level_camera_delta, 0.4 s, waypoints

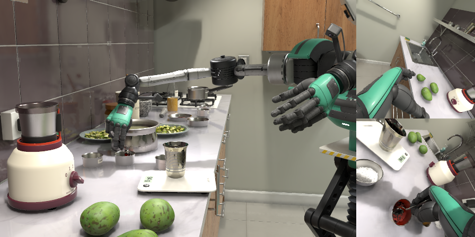R -198 347 1338, -18 98 8, -15 5 -99, 0, tips 15 44 123, 23 52 125, 6 53 125, -10 42 59, -22 41 54. L 216 141 871, -86 44 26, 21 -15 97, 96, tips 15 12 123, 21 -106 124, 4 -106 125, -13 -107 122, -28 -104 102. Camera 1318, 0 19 98, 100 0 0

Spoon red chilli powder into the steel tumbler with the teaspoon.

R500500500500500500500t500502500i500500500m500499500r500500500l501500500
